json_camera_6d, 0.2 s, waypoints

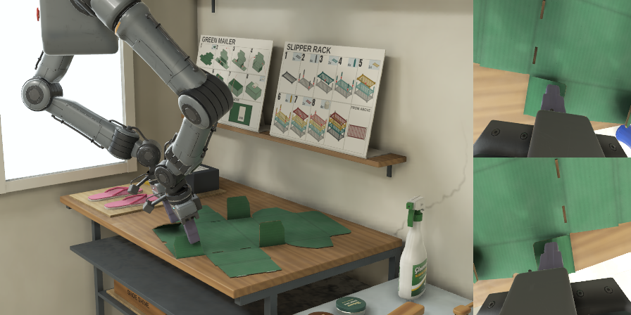R -117 217 1948, 25 87 41, 36 31 -88, 0. L -184 178 2120, 33 92 23, 36 11 -93, 0. Base. Camera 695, 0 -97 -23
{"right": {"position": [-0.117, 0.217, 1.948], "rotation": [0.897, -0.373, 0.237, 0.361, 0.309, -0.880], "gripper": 0.000}, "left": {"position": [-0.184, 0.178, 2.120], "rotation": [0.873, -0.388, 0.294, 0.359, 0.107, -0.927], "gripper": 0.000}, "base": [0.000, 0.000, 0.000]}

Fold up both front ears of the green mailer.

{"right": {"position": [-0.119, 0.238, 1.959], "rotation": [0.901, -0.369, 0.229, 0.360, 0.340, -0.869], "gripper": 0.000}, "left": {"position": [-0.184, 0.200, 2.119], "rotation": [0.870, -0.390, 0.303, 0.358, 0.076, -0.931], "gripper": 0.000}, "base": [-0.001, 0.000, 0.000]}
